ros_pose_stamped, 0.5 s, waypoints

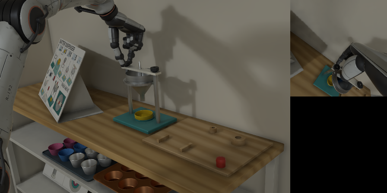R 579 581 231, 0 1 -100, 90 44 0, 9, tips 16 45 176, 23 87 178, 9 64 89, -14 60 80, -31 59 72. Camera 171 -675 539, 33 88 -33, 92 -38 -8
pose: {position: {x: 0.5789, y: 0.5809, z: 0.2306}, orientation: {x: -0.529, y: -0.849, z: -0.005, w: 0.003}}
gripper: {position: 0.0092}
thumb: {thumb_x: 0.0164, thumb_y: 0.0446, thumb_z: 0.1760}
index: {index_x: 0.0232, index_y: 0.0866, index_z: 0.1778}
middle: {middle_x: 0.0091, middle_y: 0.0636, middle_z: 0.0893}
ring: {ring_x: -0.0140, ring_y: 0.0597, ring_z: 0.0797}
little: {little_x: -0.0310, little_y: 0.0592, little_z: 0.0720}

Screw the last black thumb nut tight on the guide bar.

pose: {position: {x: 0.5791, y: 0.5799, z: 0.2304}, orientation: {x: -0.558, y: -0.830, z: -0.004, w: 0.002}}
gripper: {position: 0.0000}
thumb: {thumb_x: 0.0283, thumb_y: 0.0728, thumb_z: 0.1669}
index: {index_x: 0.0262, index_y: 0.0627, index_z: 0.1689}
middle: {middle_x: 0.0090, middle_y: 0.0635, middle_z: 0.0896}
ring: {ring_x: -0.0149, ring_y: 0.0614, ring_z: 0.0793}
little: {little_x: -0.0302, little_y: 0.0586, little_z: 0.0725}
